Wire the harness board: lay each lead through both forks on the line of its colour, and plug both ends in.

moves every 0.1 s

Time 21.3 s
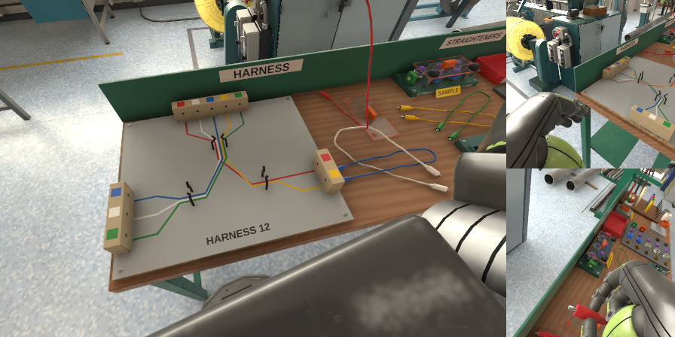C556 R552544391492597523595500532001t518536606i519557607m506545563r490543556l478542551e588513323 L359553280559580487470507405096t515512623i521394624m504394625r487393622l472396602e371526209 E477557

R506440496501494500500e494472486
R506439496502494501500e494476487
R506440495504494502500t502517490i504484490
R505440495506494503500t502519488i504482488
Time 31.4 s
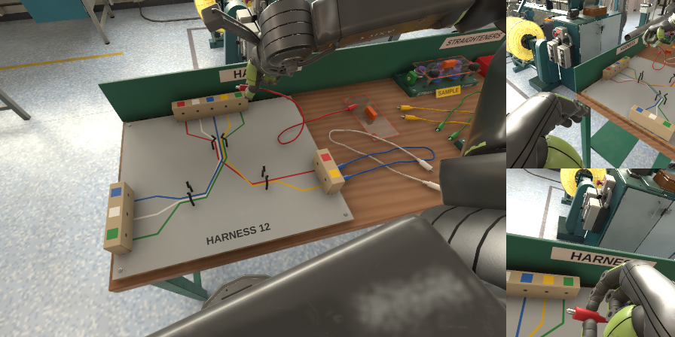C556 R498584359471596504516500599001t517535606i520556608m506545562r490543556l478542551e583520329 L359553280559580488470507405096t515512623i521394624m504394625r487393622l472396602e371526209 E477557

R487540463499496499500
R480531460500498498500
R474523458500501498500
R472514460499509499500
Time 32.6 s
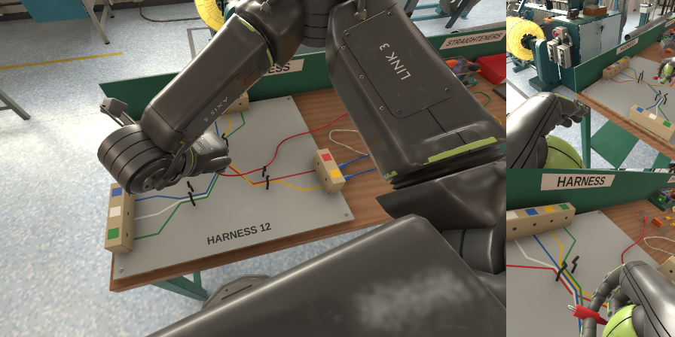C556 R474600324482597519573500568000t518536606i519556608m506545563r490543556l478542551e522525334 L360553281559580487470507405096t515512623i521394624m504394625r487393622l472396602e372526209 E477557

hold
hold
Rt503521487i505479485
R501499500500501500500t502517490i504483488m500500498r500501498l500501499
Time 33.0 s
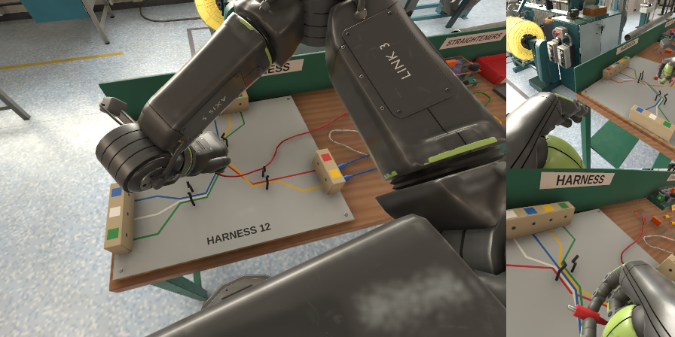C556 R474599325482597518573501568000t518536606i519556608m506545563r490544556l478542551e521524334 L360553281559580487470507405096t515512623i521394624m504394625r487393622l472396602e372526209 E477557

R502500502500504500500t502513493i503486491l500501498
R503500504500509500500t501510495i502489494m500500499l500500499e496495497
R504500509500516500500e493491494
R505500514501523500500i502489493m500500501r500499501l500499501
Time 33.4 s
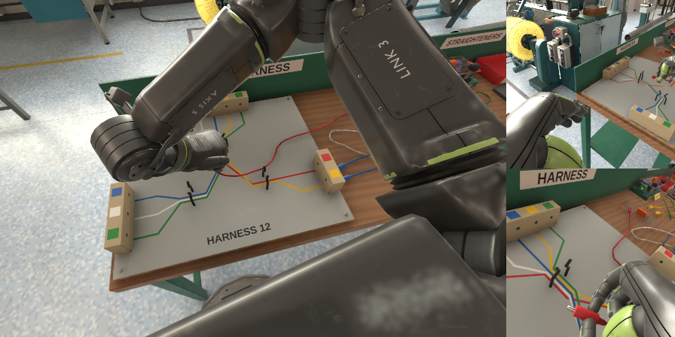C556 R475600328486597522585500553001t518535606i519556608m506545561r490544554l478542550e520523333 L360553281559580487470507405096t515512623i521394624m504394625r487393622l472396602e372526209 E477557

R506501521500526500500
R506501528500524500500
R506502534500519500500
R505502536500512500500
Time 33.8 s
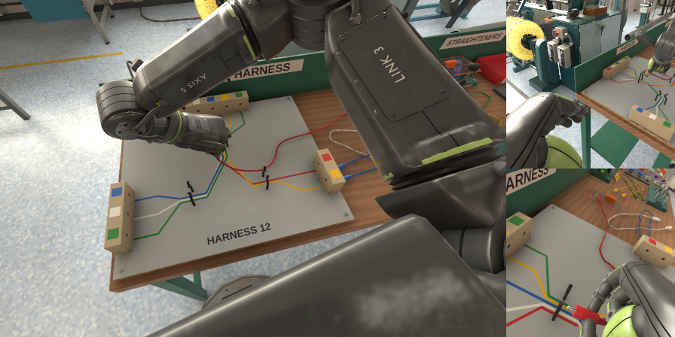C556 R477601339494597525597500525001t518535606i519556608m506545562r490543555l478542550e521526334 L360553281559580487470507405096t515512623i521394624m504394625r487393622l472396602e372526209 E477557

R502503534500506500500
R499505530501503500500
R498506526
R497506522t501514493i503487492m500500501
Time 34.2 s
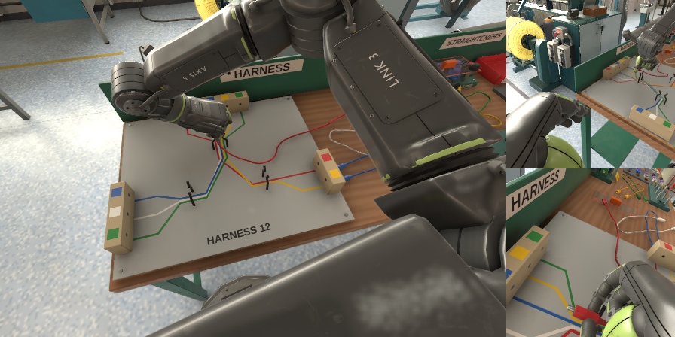C556 R476604354496597526598499518001t518535606i519556608m506545562r490543555l478542550e522529335 L360553280559580487470507405096t515512623i521394624m504394625r487393622l472396602e372526209 E477557

R496506519
R497506516
R496506514500500501500
R495505512
